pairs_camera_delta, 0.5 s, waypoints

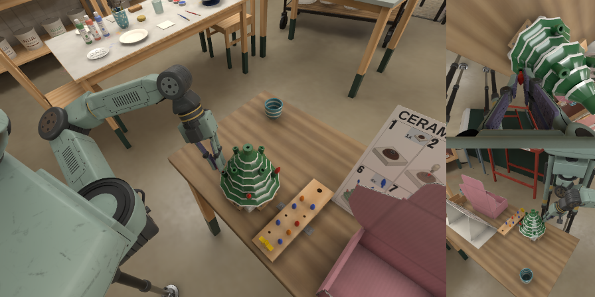R -18 41 650, 39 81 44, 89 -22 -39, 11. Base. Camera 650, -11 -62 -78

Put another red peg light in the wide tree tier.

position x=+6 y=+8 z=+10 grip=-3 | base forward=+0 left=+0 turn_left=+0.0
